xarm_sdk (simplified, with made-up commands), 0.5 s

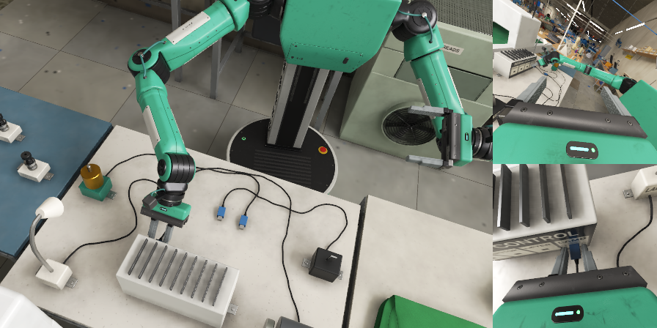R 797 -409 60, 61 -14 -78, -22 -98 0, 27. L 586 150 374, -6 -100 -8, -94 3 35, 110. Camera 1195 -248 993, -59 4 -80, -9 99 11
right.set_servo_cartesian([797.4, -408.6, 60.3, 179.9, -38.7, -12.5])
right.set_gripper_position(206)
left.set_servo_cartesian([586.4, 150.0, 374.4, 102.2, -68.9, -14.9])
left.set_gripper_position(850)

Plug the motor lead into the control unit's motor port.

right.set_servo_cartesian([769.2, -410.5, 88.3, 179.6, -39.3, -12.3])
right.set_gripper_position(221)
left.set_servo_cartesian([586.1, 150.1, 374.4, 102.2, -68.9, -14.9])
